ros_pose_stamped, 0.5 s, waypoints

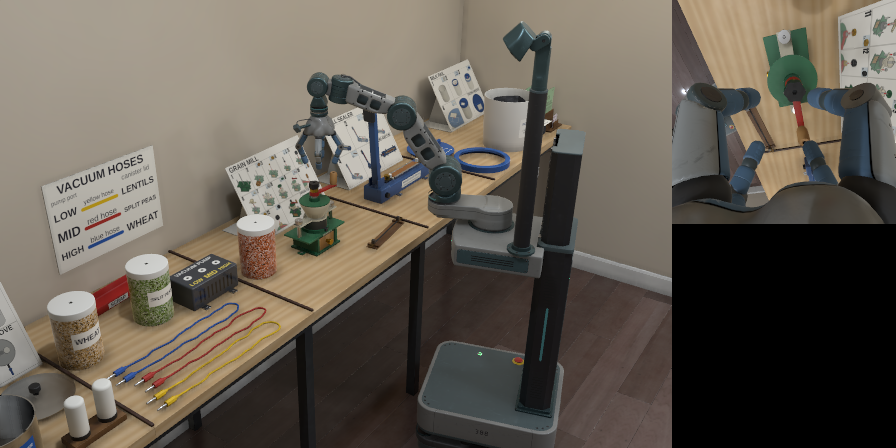R 642 113 335, 0 0 -100, 27 -96 0, 79, tips 0 -49 157, 49 0 158, 0 49 158, -49 0 157. Base. Camera -208 2337 1280, 30 -84 -45, -94 -33 -1
pose: {position: {x: 0.6419, y: 0.1135, z: 0.3350}, orientation: {x: 0.991, y: 0.137, z: 0.001, w: 0.001}}
gripper: {position: 0.0791}
thumb: {thumb_x: 0.0000, thumb_y: -0.0492, thumb_z: 0.1574}
index: {index_x: 0.0492, index_y: 0.0000, index_z: 0.1576}
middle: {middle_x: 0.0000, middle_y: 0.0489, middle_z: 0.1576}
ring: {ring_x: -0.0492, ring_y: 0.0000, ring_z: 0.1573}
base: {forward: 0.0000, left: 0.0000, turn_left: 0.000}

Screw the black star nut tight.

pose: {position: {x: 0.6178, y: 0.1140, z: 0.3464}, orientation: {x: 0.833, y: 0.554, z: -0.002, w: 0.000}}
index: {index_x: 0.0493, index_y: 0.0000, index_z: 0.1575}
middle: {middle_x: 0.0000, middle_y: 0.0491, middle_z: 0.1575}
ring: {ring_x: -0.0491, ring_y: 0.0000, ring_z: 0.1572}
